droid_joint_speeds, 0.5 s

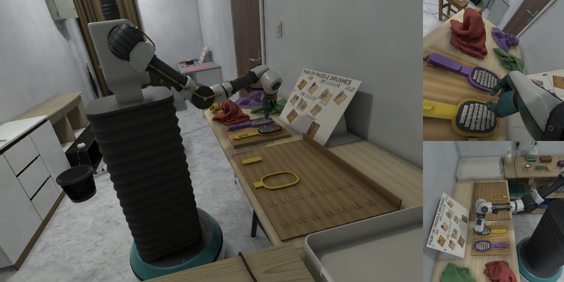R joints 39 0 64 33 -86 -62, 586 -132 96, 0 0 -100, 43 90 0, 6, tips 15 32 124, 16 61 125, 6 44 74, -10 40 66, -21 39 60. Torso joints 413. Base. Camera -29 -1102 525, 27 86 -42, 92 -36 -14

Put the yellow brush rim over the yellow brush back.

[-0.35, 0.41, 0.58, 0.43, -0.29, -0.01, 0.73, 0.000, -0.012, 0.000, -0.002, 0.012, 0.000, 0.000, 0.000, 0.000, 0.000, 0.000, 0.000, 0.000, 0.000, 0.000, 0.000, 0.000, 0.000, 0.000]
